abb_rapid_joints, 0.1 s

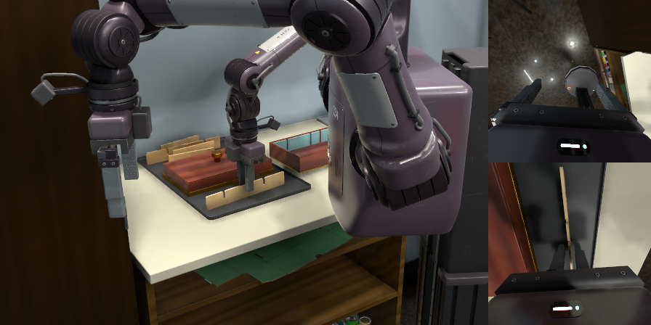R joints 15 115 -35 132 -61 6 89, 291 -402 38, 0 0 -100, -56 83 0, 18. L joints 159 27 -140 96 -81 55 135, 464 227 330, 0 0 -100, 0 -100 0, 110. Torso joints 703. Base. Camera 299 992 682, 0 -92 -39, -100 2 -4
T_ROB_R: MoveAbsJ [14.7,114.6,-34.6,132.2,-60.6,5.9,89.0], vmax, fine, tool0;
T_ROB_R: g_MoveTo 18.5;
T_ROB_L: MoveAbsJ [158.7,27.3,-140.4,95.7,-80.7,55.4,135.4], vmax, fine, tool0;
T_ROB_L: g_MoveTo 110.0;
Set_torso [703.2];
Set_base [0.0,0.0,0.0];

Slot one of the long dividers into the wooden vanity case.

T_ROB_R: MoveAbsJ [14.6,114.6,-34.7,132.2,-60.6,5.7,89.0], vmax, fine, tool0;
T_ROB_R: g_MoveTo 10.5;
Set_base [-0.3,0.1,0.0];
